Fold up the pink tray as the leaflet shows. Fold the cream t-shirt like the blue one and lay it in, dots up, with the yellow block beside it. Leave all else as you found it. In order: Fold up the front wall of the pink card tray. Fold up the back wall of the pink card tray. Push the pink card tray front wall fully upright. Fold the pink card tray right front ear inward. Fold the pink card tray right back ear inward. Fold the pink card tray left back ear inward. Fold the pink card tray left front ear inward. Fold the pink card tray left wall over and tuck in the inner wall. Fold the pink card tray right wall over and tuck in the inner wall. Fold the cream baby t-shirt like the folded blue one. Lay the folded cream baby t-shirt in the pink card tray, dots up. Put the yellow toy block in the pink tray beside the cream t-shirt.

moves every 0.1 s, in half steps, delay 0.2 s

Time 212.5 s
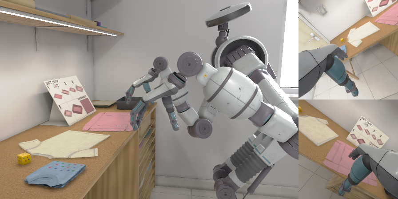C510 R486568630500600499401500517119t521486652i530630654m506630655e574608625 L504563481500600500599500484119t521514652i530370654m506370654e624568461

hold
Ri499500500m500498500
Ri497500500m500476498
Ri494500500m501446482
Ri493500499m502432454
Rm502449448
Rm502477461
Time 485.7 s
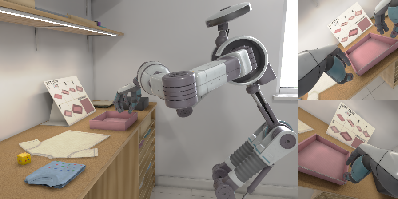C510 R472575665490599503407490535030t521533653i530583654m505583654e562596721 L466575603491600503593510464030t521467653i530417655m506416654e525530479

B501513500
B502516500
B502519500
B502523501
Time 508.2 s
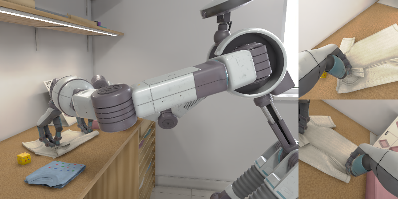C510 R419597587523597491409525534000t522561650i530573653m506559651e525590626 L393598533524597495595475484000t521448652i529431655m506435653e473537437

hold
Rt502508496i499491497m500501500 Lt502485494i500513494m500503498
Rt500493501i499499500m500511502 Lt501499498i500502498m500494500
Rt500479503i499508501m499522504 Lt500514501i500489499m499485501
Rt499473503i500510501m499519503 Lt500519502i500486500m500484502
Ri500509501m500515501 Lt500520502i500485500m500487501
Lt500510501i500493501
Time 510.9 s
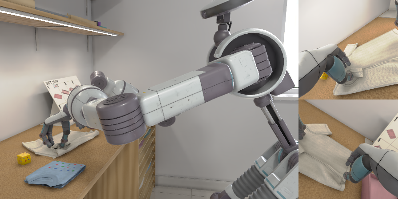C510 R412590590514599495407515534021t522538652i530578654m506581654e522586628 L394598534489599502598511484030t522467653i530417655m506417655e480543425

R470504514502500506500t500498501i500501500m500499501 L480500511500500503500
R470502514504500507500 L480500511500500503500
R470500511502500509500m500501501 L480498511501500504500
R470500511501500507500 L480498511
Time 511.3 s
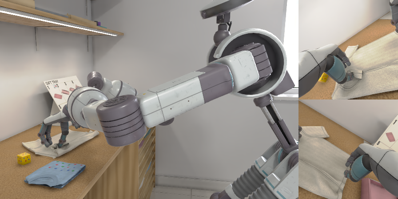C510 R405591593510599497407511535020t522538653i530579654m506580655e520585627 L391598535487599502598513484030t522467653i530417655m506417655e479544427

R470502511502500506500 L482500510501500504500
R469502513502500506500 L480500511e495496512
R472502513502500506500 L479500509500500503500e493494514
R472502513504500507500 L479498509501500504500
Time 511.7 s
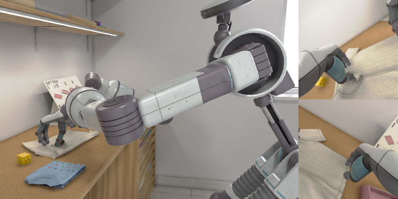C510 R399591594507600498406507535024t521536654i530580655m506580655e519584627 L387598537484599503597516484030t522467653i530417655m506417655e478544429

R473504512504500507500 L482502510
R476500509502500506500 L482502510
R485498504 L489500506501500502500
R494500502 L496500501
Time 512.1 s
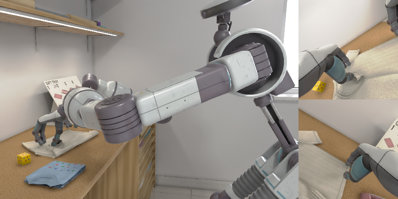C510 R393591597502600500406502535024t521536654i530580655m506580655e517582627 L382598539483598503597518484030t522467653i530417655m506417655e476544433

hold
hold
hold
hold
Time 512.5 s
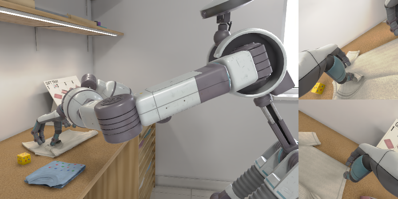C510 R392591597502600500406502535024t521536654i530580655m506580655e517581626 L382598540482598503597518484030t522467653i530417655m506417655e476544433

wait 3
L503492497500502500500
L507486496499504498500
L510482497499508496500
L516482497499510496500
L520486496498510494500
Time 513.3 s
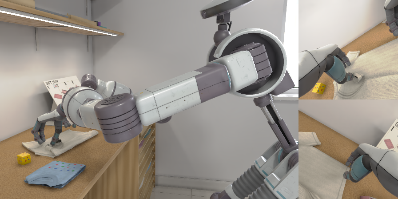C510 R392591597501600500406501535024t521536654i530580655m506580655e517582626 L383596539483598503597518482030t522467653i530417655m506417655e477543432

L525492495498512494500
L528498493498512494500e505486478
L531502493499512493500
L529506494499512493500
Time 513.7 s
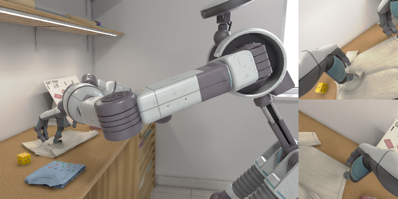C510 R392591597501600500406501535024t521536654i530580655m506580655e517582626 L387594539486599503596514475030t522467653i530417655m506417655e477541429

L527510496499510493500
L520514496499508496500
L514518499
L509520498
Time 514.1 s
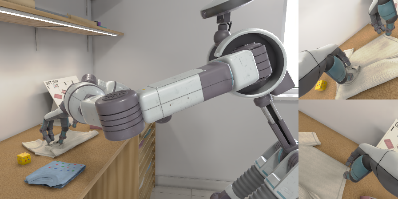C510 R392591597501600500406501535024t521536654i530580655m506580655e517582626 L393595537491600503594510467030t522467653i530417655m506417655e479540425

L504518499499500498500
L502512499
hold
hold
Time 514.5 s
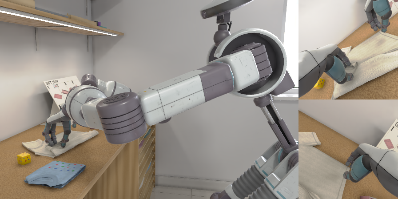C510 R392591597501600500406501535024t521536654i530580655m506580655e517582626 L395599537492600503593509465030t522467653i530417655m506417655e480541424

hold
L500502500
L500504500t500502500i500498500m500498500
Lt500503500i500497500m500497500
Lt500502500i500498500m500498500
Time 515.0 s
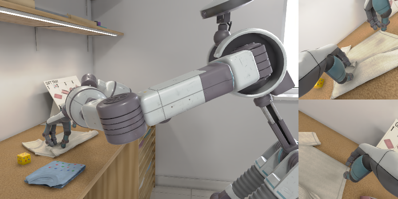C510 R392591597501600500406501535024t521536654i530580655m506580655e517582626 L395600537492600503593508465031t522467653i530417655m506417655e480542424

L503502500t500505500i500496500m500495500
L503502500500500497500t500503500i500499500m500498500
L502502499t500507500i500496500m500496500
Lt500505500i500499500m500499500
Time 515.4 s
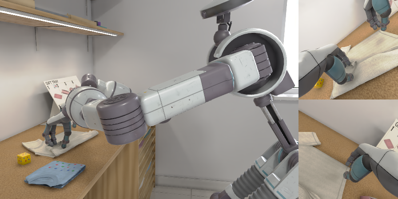C510 R392591597501600500406501535024t521536654i530580655m506580655e517582626 L396600537493600503593508465037t521470653i530413655m506412654e480542424

L502502499t500508500i500496500m500495500
L502502499499500498500t500505501i500499500m500497500
L502502499t500508501i500495500m500493500
Li500498500m500496500
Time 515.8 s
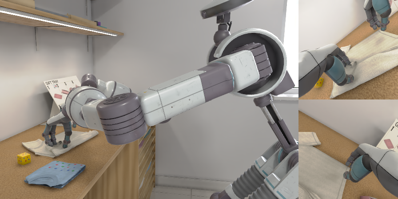C510 R392591597501600500406501535024t521536654i530580655m506580655e517582626 L396600537493600503593507465044t521475653i530410655m506410654e480542424

L503502500t500510500i500495500m500492500
Lt500513500i500493500m500490500
L502502499t500513499m500490500
Lt500511500
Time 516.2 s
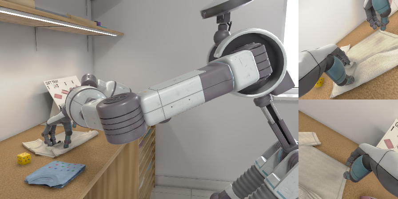C510 R392591597501600500406501535024t521536654i530580655m506580655e517582626 L396600537494600502593506465054t521480653i530406655m506403654e480542424

hold
Lt500501500i500501500m500498500
Lt501491500i500504500m500502500
Lt501482499i500508499m500505500
L500502500500500500500t501475497i500513498m500508499
